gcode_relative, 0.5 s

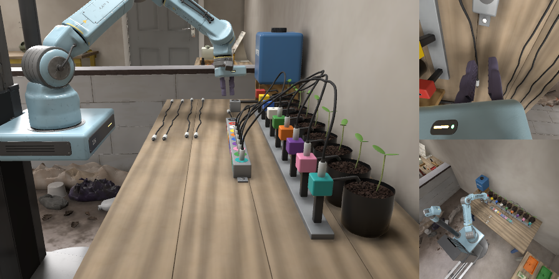R 580 185 112, 7 -18 -98, -92 -38 1, 19. Base. Camera 529 -1087 359, 0 95 -31, 100 0 -1

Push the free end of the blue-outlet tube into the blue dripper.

G91 G1 X8.7 Y95.8 Z-24.4 A25.7 B9.2 C-11.8 S19.2
